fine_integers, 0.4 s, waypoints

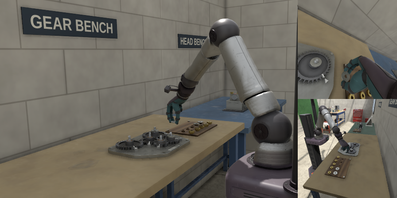R 588 -268 928, 0 0 -100, 91 -42 1, 28, tips 15 24 124, 23 67 125, 6 67 125, -10 42 56, -22 42 51. Base. Camera -191 924 1241, 61 -78 -14, -79 -61 -3
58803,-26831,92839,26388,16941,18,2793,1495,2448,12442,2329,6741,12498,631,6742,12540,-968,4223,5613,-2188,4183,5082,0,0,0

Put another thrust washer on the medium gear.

59058,-15546,94578,26310,17152,17,1345,1518,3294,12275,2285,6482,12492,623,6271,12401,-975,4308,5579,-2166,4218,5044,-2,-17,1
